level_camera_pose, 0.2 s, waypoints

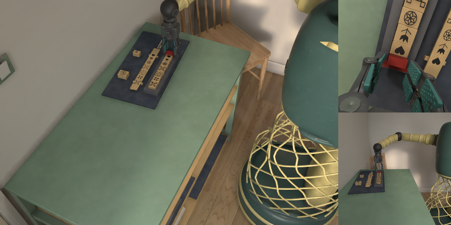R -27 1210 1420, 0 100 -1, -94 1 35, 46. Camera 1272, -2 77 64, 100 3 0
R493802605500600499406501535046

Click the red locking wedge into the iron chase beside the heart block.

R494798605500600500406500535086
